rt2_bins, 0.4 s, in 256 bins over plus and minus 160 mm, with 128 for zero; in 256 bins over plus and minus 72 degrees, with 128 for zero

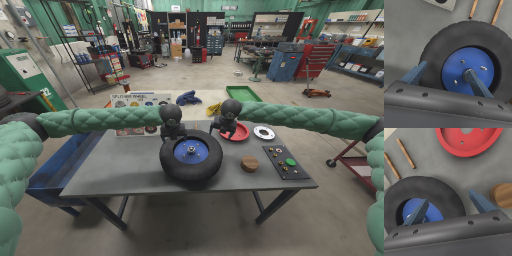R 677 -188 940, 28 3 -96, -28 -95 -11, 98. L 642 65 940, 27 3 -96, 8 -100 -1, 98. Base. Camera 149 -5 1426, 77 -4 -63, -5 -100 0

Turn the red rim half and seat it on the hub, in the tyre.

0 141 106 130 137 132 81 200 157 91 130 129 129 116 184 128 128 128
